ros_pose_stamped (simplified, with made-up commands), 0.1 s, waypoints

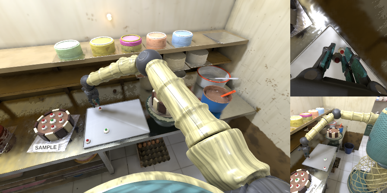R 907 124 918, 13 5 -99, 45 -89 1, 30. Base. Camera 128 -27 1638, 69 -24 -69, -32 -95 0
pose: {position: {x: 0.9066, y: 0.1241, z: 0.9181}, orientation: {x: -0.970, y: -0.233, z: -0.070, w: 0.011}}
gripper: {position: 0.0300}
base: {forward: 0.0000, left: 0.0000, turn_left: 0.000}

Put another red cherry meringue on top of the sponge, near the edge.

pose: {position: {x: 0.8822, y: 0.0859, z: 0.9488}, orientation: {x: -0.978, y: -0.203, z: -0.050, w: 0.011}}
gripper: {position: 0.0266}
base: {forward: 0.0000, left: 0.0000, turn_left: -0.001}
